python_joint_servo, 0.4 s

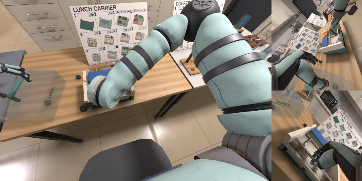R joints 111 33 -96 124 87 -102 150, 418 12 98, 0 -4 -100, 100 5 0, 1, tips 14 33 104, 18 47 105, 3 47 106. L joints 136 106 -123 124 126 -50 -1, 450 283 212, 0 0 -100, -67 74 0, 61, tips 13 -3 104, 18 -76 105, 3 -76 106. Torso joints 170. Base. Camera 181 -21 508, 47 -19 -86, -28 -96 6
right.servo_j([1.942, 0.571, -1.672, 2.168, 1.518, -1.785, 2.624])
right.gripper.move(0.001)
right.move_thumb(0.014, 0.033, 0.104)
right.move_index(0.018, 0.047, 0.105)
right.move_middle(0.003, 0.047, 0.106)
left.servo_j([2.371, 1.848, -2.148, 2.170, 2.197, -0.875, -0.015])
left.gripper.move(0.061)
left.move_thumb(0.013, -0.003, 0.104)
left.move_index(0.018, -0.076, 0.105)
left.move_middle(0.003, -0.076, 0.106)
torso.move(0.170)
base.move(0.000, 0.000, 0.000)

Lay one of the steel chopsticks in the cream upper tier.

right.servo_j([1.914, 0.557, -1.693, 2.162, 1.477, -1.783, 2.637])
right.gripper.move(0.000)
right.move_thumb(0.014, 0.044, 0.101)
right.move_index(0.018, 0.040, 0.102)
right.move_middle(0.003, 0.043, 0.103)
left.gripper.move(0.060)
